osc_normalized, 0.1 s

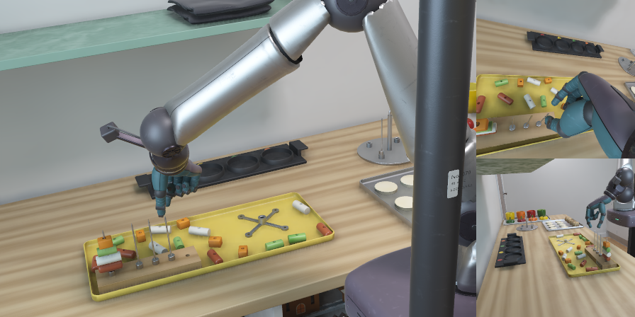R 440 388 968, 13 22 -97, 86 -51 0, 10, tips 15 29 124, 16 64 125, 7 43 74, -10 40 66, -21 39 59. Base. Camera -553 526 1498, 87 -26 -41, -32 -94 -9

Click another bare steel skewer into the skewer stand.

[-0.002, 0.006, -0.093, 0.013, 0.015, 0.000, 0.79, 0.000, 0.000, 0.000, 0.000, 0.000, 0.000, 0.000, 0.000, 0.000, 0.000, 0.000, 0.000, 0.000, 0.000, 0.000, 0.000, 0.000, 0.000]
